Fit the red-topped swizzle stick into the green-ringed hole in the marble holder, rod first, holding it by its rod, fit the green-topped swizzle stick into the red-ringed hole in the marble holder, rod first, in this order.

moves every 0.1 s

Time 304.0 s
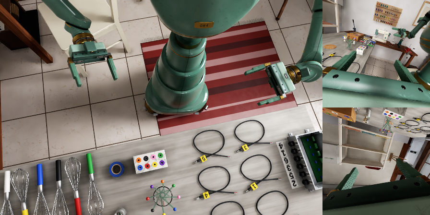C574 R453661314537508408583543537110e401598390 L585677315405506469468497595110e643637394

R500501500 L500501500
R500502500
R500504500
R500506500e498500496 Le504501503
R500508500e497501494 Le505504504
R500510499e497503494 Le506505505
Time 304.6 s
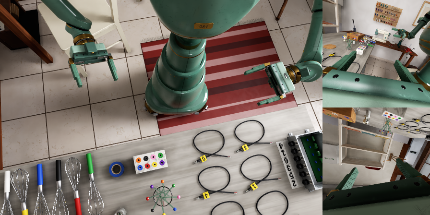C574 R453663314537508408582543537110e401600390 L585677315405506469468497595110e643639395

R500512500e498505495 Le507505505
R500514500e498507495 L500500500e507506505
R500516500e498509495 Le507507505
R500518500e498511495 Le508509505
R500519500e498512495 Le508510505
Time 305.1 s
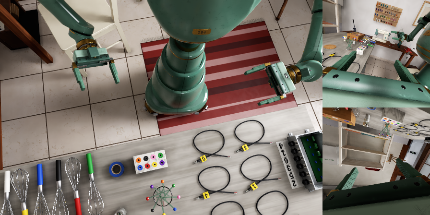C574 R453670314537508408583543537110e401607388 L585676315405506469468497595110e647643397

R500520500e498513495 Le509510505
R500521500e498514494 Le509510504
R500522500e498515494 Le508510504
R500522500e499515496 Le508510503
R500523500e499516496 Le508510503
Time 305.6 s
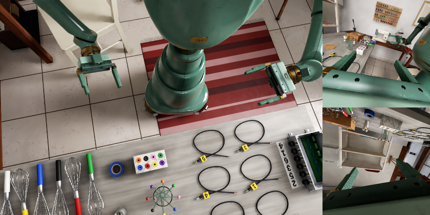C574 R453681314537508408583543537110e401618387 L585676315405507469469497595110e651650399

R500524500e499516495 L500500500e508510503
R500523500e499516495 Le508509502
R500523500e499515496 Le508509502
R500521500e498514495 Le507510501
R499520500e498513493 Le507510501
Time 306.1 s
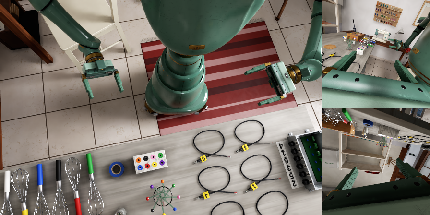C574 R453694314537508408582543537110e401629386 L585676315405507469469497595110e654656400

R499520500e498513493 L500502499e507510501
R500520499e498512492 Le507509501
R500518500e497511492 L500501500e507508501
R500516500e497509491 Le506509501
R500514500e497508491 Le505508501
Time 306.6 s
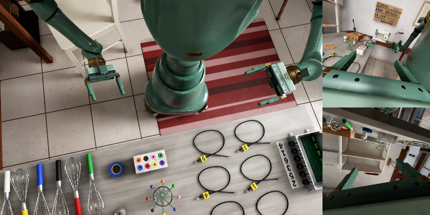C574 R453704314537508408582543537110e400638382 L585677315405507469468497595110e658661400

R500512500e498506494 Le504506500
R500511500e499504495 L500502500e503504500
R500509500e499503495 Le502503500
R500506500e499501496
R500504500e499499496
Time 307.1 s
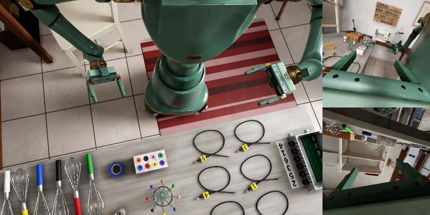C574 R453708314537508408583543537110e400642381 L585677315405506469469497595110e659664400

hold
R500502500
hold
hold
R502501496500499502500
R504500491500497504490
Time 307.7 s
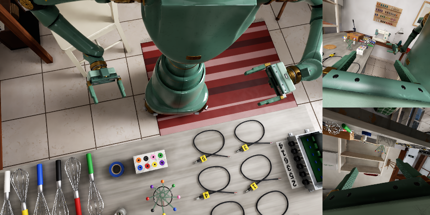C574 R454708312538509408581545538110e400642380 L585677315405506469469497595110e659665400

R507498483500495508500
R510497475499493511480
R513496469499492513500
R514495466499491515491
R514495465499490516500
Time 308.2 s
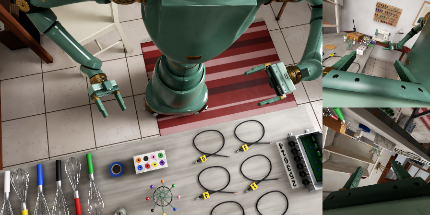C574 R460705296549517414562562547081e399642376 L585677315405506469469497595110e659665400

R514495465499489517490
R514495465500490517500
R514495464500490516490
R515495465499490516500
R514495465499490516491
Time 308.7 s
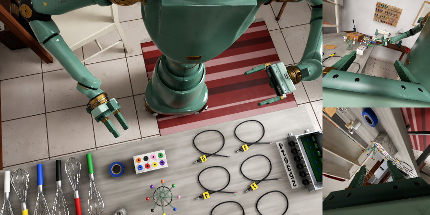C574 R468702279556530423533577555061e401648371 L585677315405506469469497595110e659665400

R513495465499490516500
R512495465499490516494e506505470
R512495468500490517500e507503469
R511495471500491517495e509505472
R511496473499491516500
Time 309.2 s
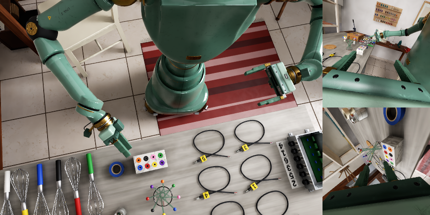C574 R476699259558549435493583556041e406653355 L585677315405506469469497595110e659664400

R512495474499491516496
R512494474499492517500
R512494474499492517495
R512495474499491517500
R512495475499491517495
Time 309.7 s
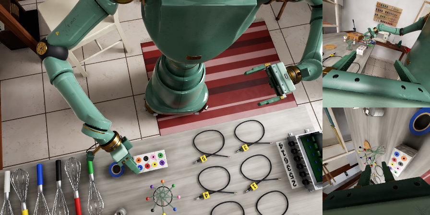C574 R483695244550565443458576550027e415657338 L585677315405506469469497595110e659664400

R512494474499491516500
R512495474499491516495
R511498476499492517500
R510500477498492516496
R509504481499492514500
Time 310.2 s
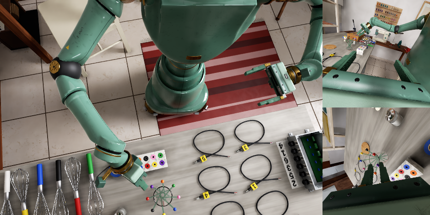C574 R489693230538577449429559538018e428655321 L585677315405506469469497595110e659664400

R508509486499493513500
R505509491499496509500
R502508495500498505500
R501504498
R500502500499500501500
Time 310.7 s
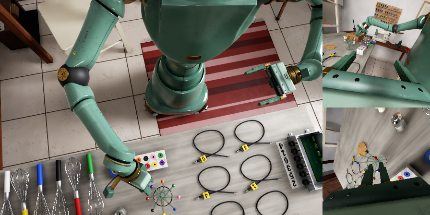C574 R491697227531581451420550533018e435654315 L585677315405506469469497595110e659664400

hold
R500501500500500500500
R500501500
R500502500
R502507497
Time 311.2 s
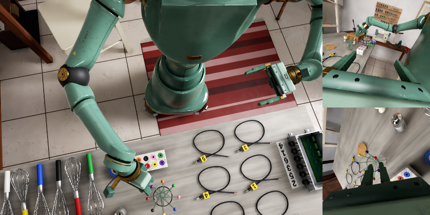C574 R491697226531581451420550533018e435654315 L585677315405506469469497595110e659664400

R505513494501499500500
R508519490
R509522488
R509522489
R507518492
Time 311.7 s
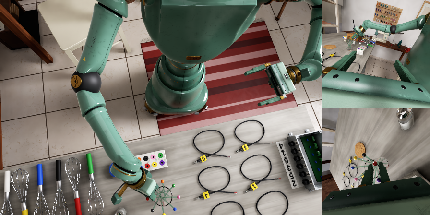C574 R496708221531582452420550532018e444658312 L585677315405506469469497595110e659664400

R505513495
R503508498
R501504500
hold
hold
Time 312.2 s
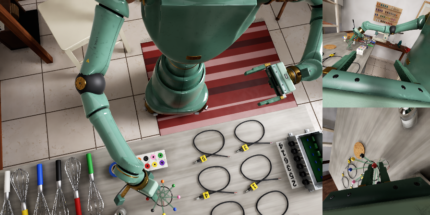C574 R497710220531582452420550532018e447659311 L585677315405506469469497595110e659664400

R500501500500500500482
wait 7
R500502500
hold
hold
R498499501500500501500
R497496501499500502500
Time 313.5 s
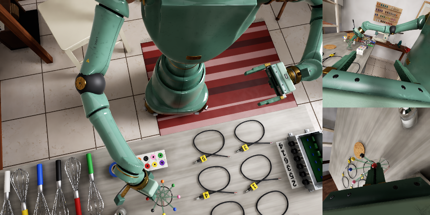C574 R497710220531582452420550532003e447659311 L585677315405506469469497595110e659664400

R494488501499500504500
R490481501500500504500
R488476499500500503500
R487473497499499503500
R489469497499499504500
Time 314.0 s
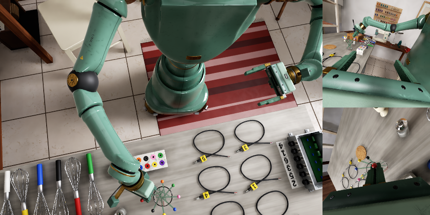C574 R491699220526583450416545531003e442654311 L585677315405506469469497595110e659664400

R493464499499498505500
R499459502498497507500e493476494
R505457507498496508500e494474494
R508463516497495509500
R510472525497495510500
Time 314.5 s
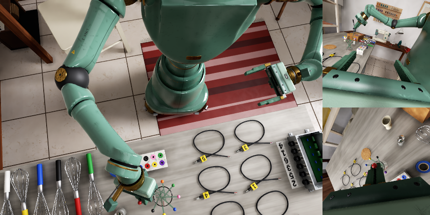C574 R491678222519583448410536525003e438643309 L585677315405506469469497595110e659664400

R512485534497494511500
R514498541497494512500
R515511542497494512500
R515520541497494512500
R514527539497494512500
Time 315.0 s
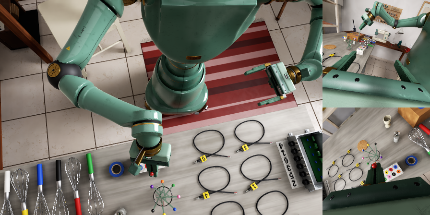C574 R498675242506582443402516512003e434643312 L585677315405506469469497595110e659665400

R514531536497494511500
R512530529497495509500
R508526521498496507500
R505518512
R502511504
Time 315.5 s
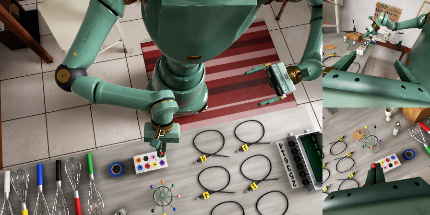C574 R504689258498579439400500503003e436650313 L585677315405506469469497595110e659664400

R500506501
hold
hold
R500503499
R499506499499500500500
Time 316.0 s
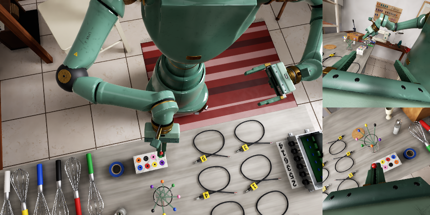C574 R504691257498579439400500503003e436651313 L585677315405506469469497595110e659664400

R499508500
R499510500
R500513500
R500516500
R500518500
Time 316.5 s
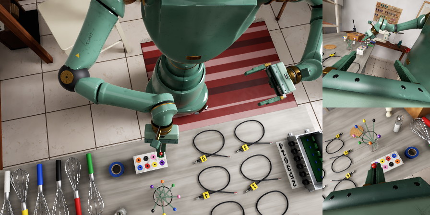C574 R504698257498579438400500503003e436654315 L585677315405506469469497595110e659664400

R500519500e501503500
R500516500
R500512500
R500509501
R500506500
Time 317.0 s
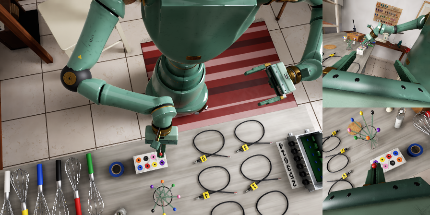C574 R504704257498579438400500503003e437656315 L585677315405506469469497595110e659665400

hold
hold
hold
R499503500500500500517
hold
hold
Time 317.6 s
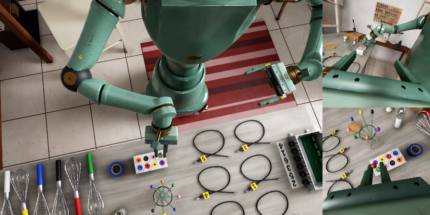C574 R504705257498579438400499503020e437657316 L585677315405506469469497595110e659665400

hold
R500498502
R500495505
R500488508500499501500
R501480511499497502500
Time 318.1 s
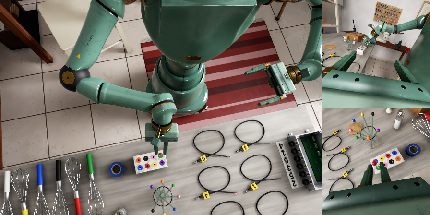C574 R504701260498579438400499501020e436656316 L585677315405506469469497595110e659665400

R501474511499493503500
R501470508499489505500
R501468505499486507500
R501467504499484509500
R501467503498483509500
